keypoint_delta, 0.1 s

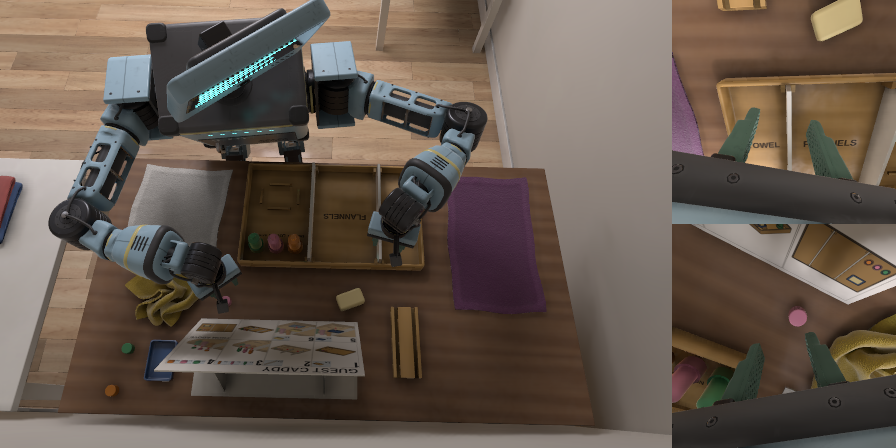R -273 1058 274, 0 100 1, -80 0 -60, 46. L 141 994 369, -1 100 1, -96 -1 28, 52. Base. Camera 1157, 1 92 39, 100 -1 0

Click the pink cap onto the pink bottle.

R486524487503500497499500502 L500500500 B500500500
